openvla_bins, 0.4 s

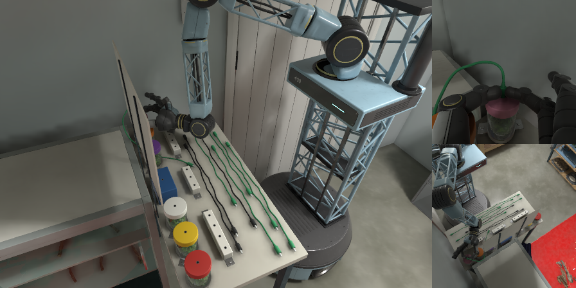R -312 -123 1206, -94 -19 27, 33 -63 71, 4, tips 0 -16 159, 30 95 176, 0 11 162, -30 96 176. Camera 1678, 1 -74 -67

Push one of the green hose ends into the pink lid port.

129 126 125 128 128 128 0 128 117 136 128 128 128 128 144 142 128 128 128
